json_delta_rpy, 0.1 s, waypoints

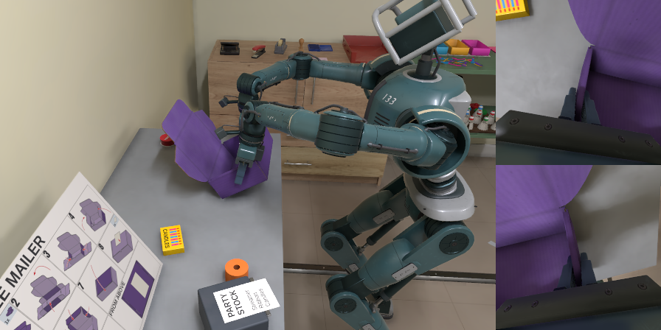R 513 -76 68, 1 -6 -100, -4 -100 6, 11. L 520 155 79, 22 5 -97, -3 -100 -6, 11. Base. Camera 434 1119 739, 5 -84 -54, -100 -7 1

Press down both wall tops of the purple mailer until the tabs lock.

{"right": {"position": {"x": -0.5, "y": 5.3, "z": -6.9}, "rotation": {"roll": 0.8, "pitch": -7.3, "yaw": 1.8}, "grip": 0.00}, "left": {"position": {"x": -3.5, "y": -3.3, "z": -8.3}, "rotation": {"roll": -1.7, "pitch": -7.4, "yaw": 0.7}, "grip": 0.00}, "base": {"forward": 0.0, "left": -0.2, "turn_left": 0.0}}
